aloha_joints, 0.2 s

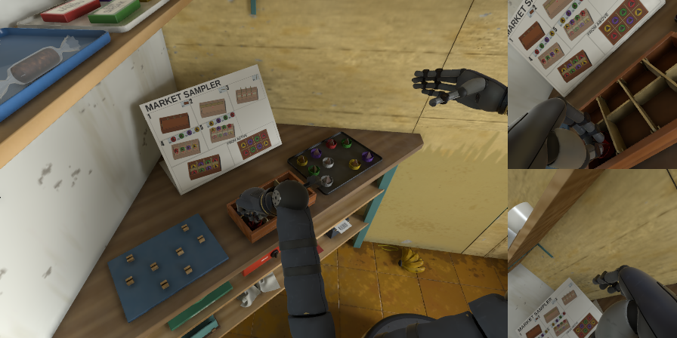R joints 70 27 -58 138 14 -90 145, 490 18 368, 52 84 -19, 85 -53 0, 96, tips 15 -12 123, 21 106 124, 4 106 125, -13 107 122, -28 104 102. L joints 16 47 -3 109 28 -83 25, 537 426 61, 3 12 -99, -97 -23 -6, 0, tips 15 -41 125, 24 -53 125, 6 -53 125, -10 -41 61, -22 -40 56. Torso joints 658. Camera 125 591 693, 65 -26 -71, -41 -91 -3
[0.276, 0.815, -0.056, 1.908, 0.487, -1.448, 0.439, 0.00, 0.015, -0.041, 0.125, 0.024, -0.053, 0.125, 0.006, -0.053, 0.125, -0.010, -0.041, 0.061, -0.022, -0.040, 0.056, 1.222, 0.472, -1.021, 2.400, 0.241, -1.578, 2.537, 1.00, 0.015, -0.012, 0.123, 0.021, 0.106, 0.124, 0.004, 0.106, 0.125, -0.013, 0.107, 0.122, -0.028, 0.104, 0.102, 0.658]

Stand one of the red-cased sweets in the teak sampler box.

[0.263, 0.809, -0.059, 1.899, 0.475, -1.427, 0.440, 0.00, 0.015, -0.045, 0.123, 0.023, -0.051, 0.125, 0.006, -0.051, 0.124, -0.010, -0.041, 0.061, -0.021, -0.040, 0.056, 1.222, 0.473, -1.021, 2.400, 0.241, -1.576, 2.537, 1.00, 0.015, -0.012, 0.123, 0.021, 0.106, 0.124, 0.004, 0.106, 0.125, -0.013, 0.107, 0.122, -0.028, 0.104, 0.102, 0.658]
